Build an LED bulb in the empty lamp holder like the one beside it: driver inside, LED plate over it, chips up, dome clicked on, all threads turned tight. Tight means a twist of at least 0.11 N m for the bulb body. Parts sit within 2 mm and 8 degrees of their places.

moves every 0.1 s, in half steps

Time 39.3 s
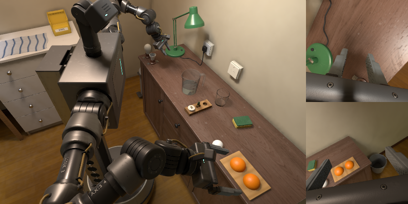C546 R555642315591542501501501400110e450616270 L528706570547588509437541434038e443623587

L562458430487478469497
L562452425481478471500
L562448419475478475500
L560444414472478478500
L559444411468480483497
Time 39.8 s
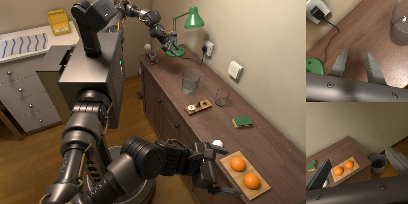C546 R555642315591542501501501400110e450616270 L545693549567574507464540416036e455633587

L556442413466482489500
L552442411464482494500e613542476
L547444409462484498500e609514470
L544452410464484503500e605488468
L542464409465484508500e602476459
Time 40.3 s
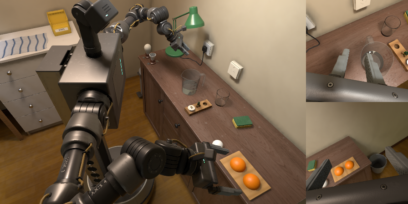C546 R555642316591542501501501400110e450616270 L557680529571571496478517404033e481640582

Re500500500 L539478406466482515500e603464452
L535498406469480520500e599454445
L530518409475478525500e594450441
L524538413480480529500e589454434
L520554417486480531500e584454428
